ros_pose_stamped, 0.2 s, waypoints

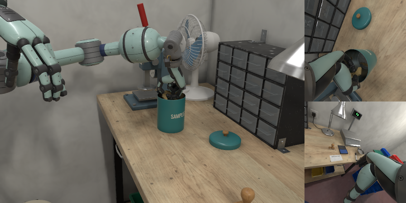R 379 67 345, 0 0 -100, 100 0 0, 96, tips 15 -12 123, 21 106 124, 4 106 125, -13 107 122. L 367 665 131, -64 1 -77, -67 -50 55, 2, tips 17 -34 106, 20 -58 108, 6 -45 63, -10 -44 56. Camera 767 -264 496, -40 84 -36, 90 43 0
right_pose: {position: {x: 0.3790, y: 0.0669, z: 0.3446}, orientation: {x: 0.707, y: 0.707, z: -0.001, w: 0.001}}
right_gripper: {position: 0.0960}
right_thumb: {thumb_x: 0.0149, thumb_y: -0.0120, thumb_z: 0.1231}
right_index: {index_x: 0.0211, index_y: 0.1056, index_z: 0.1242}
right_middle: {middle_x: 0.0039, middle_y: 0.1063, middle_z: 0.1253}
right_ring: {ring_x: -0.0126, ring_y: 0.1067, ring_z: 0.1216}
left_pose: {position: {x: 0.3672, y: 0.6653, z: 0.1308}, orientation: {x: 0.814, y: -0.470, z: -0.299, w: 0.164}}
left_gripper: {position: 0.0025}
left_thumb: {thumb_x: 0.0173, thumb_y: -0.0335, thumb_z: 0.1064}
left_index: {index_x: 0.0198, index_y: -0.0575, index_z: 0.1082}
left_middle: {middle_x: 0.0063, middle_y: -0.0445, middle_z: 0.0626}
left_ring: {ring_x: -0.0101, ring_y: -0.0436, ring_z: 0.0558}

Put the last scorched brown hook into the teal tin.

right_pose: {position: {x: 0.3789, y: 0.0668, z: 0.3446}, orientation: {x: 0.707, y: 0.707, z: -0.001, w: 0.001}}
left_pose: {position: {x: 0.3668, y: 0.6656, z: 0.1244}, orientation: {x: 0.815, y: -0.470, z: -0.298, w: 0.163}}
left_gripper: {position: 0.0000}
left_thumb: {thumb_x: 0.0173, thumb_y: -0.0345, thumb_z: 0.1063}
left_index: {index_x: 0.0198, index_y: -0.0555, index_z: 0.1072}
left_middle: {middle_x: 0.0063, middle_y: -0.0446, middle_z: 0.0625}
